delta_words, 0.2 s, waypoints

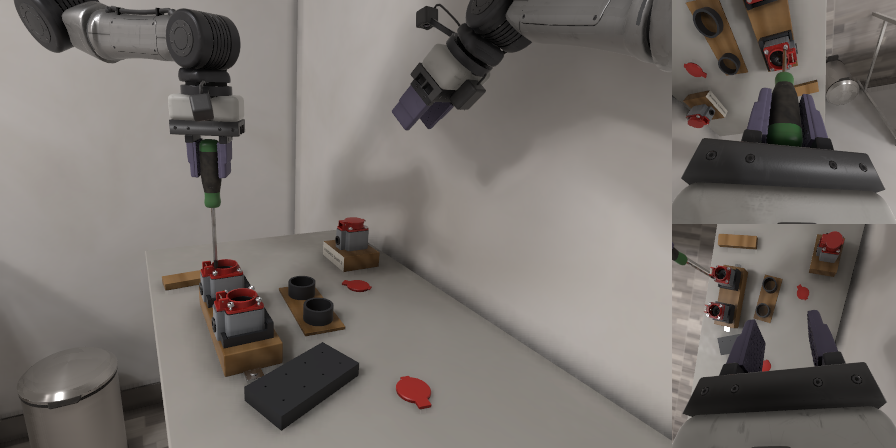R 121 26 642, -48 74 47, 70 -1 72, 50. L -181 114 619, 0 100 3, -100 0 -3, 29. Base. Camera 372, 1 30 95, 100 -4 0

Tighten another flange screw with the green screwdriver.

R right 0 L left 1 ccw 31 close 29 B500500500
